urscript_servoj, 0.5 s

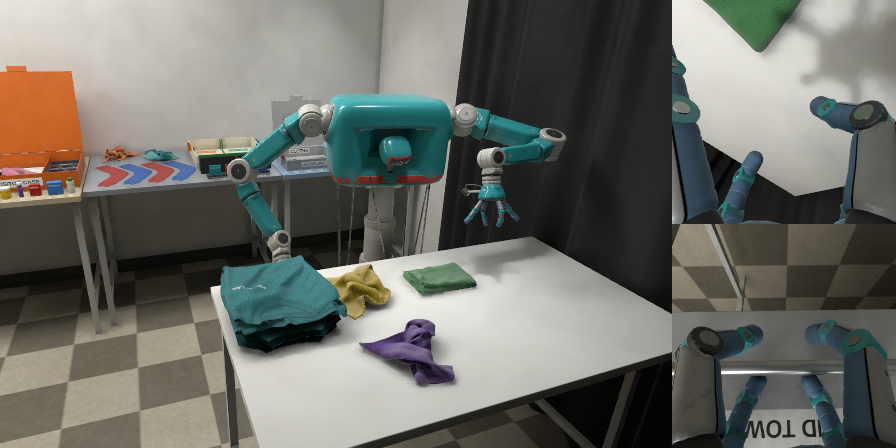R joints -10 56 -60 94 -48 -24 58, 238 -371 682, 62 15 -77, 37 80 47, 50, tips 0 -32 123, 32 0 123, 0 32 123, -31 0 123. L joints 39 73 -53 141 53 -83 82, 353 291 998, 34 1 -94, -93 -12 -34, 60, tips 0 37 123, 95 0 110, 0 -37 123, -95 0 110. Torso joints 555. Base. Camera 1773 -472 1615, -91 15 -39, 15 99 3
servoj([-0.1673, 0.9844, -1.0400, 1.6395, -0.8444, -0.4165, 1.0177]) # right
rq_move(154) # right
set_thumb([0.000, -0.032, 0.123]) # right
set_index([0.032, 0.000, 0.123]) # right
set_middle([0.000, 0.032, 0.123]) # right
set_ring([-0.031, 0.000, 0.123]) # right
servoj([0.6893, 1.2756, -0.9204, 2.4549, 0.9241, -1.4551, 1.4238]) # left
rq_move(134) # left
set_thumb([0.000, 0.037, 0.123]) # left
set_index([0.095, 0.000, 0.110]) # left
set_middle([0.000, -0.037, 0.123]) # left
set_ring([-0.095, 0.000, 0.110]) # left
set_torso([0.555])
set_base([0.000, 0.000, 0.0000])

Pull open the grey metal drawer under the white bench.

servoj([-0.1652, 0.9823, -1.0400, 1.6344, -0.8442, -0.4135, 1.0175]) # right
rq_move(170) # right
set_thumb([0.000, -0.027, 0.122]) # right
set_index([0.024, 0.000, 0.122]) # right
set_middle([0.000, 0.025, 0.121]) # right
set_ring([-0.025, 0.000, 0.121]) # right
rq_move(133) # left
set_index([0.097, 0.000, 0.108]) # left
set_ring([-0.097, 0.000, 0.109]) # left
set_base([0.000, 0.000, 0.0001])
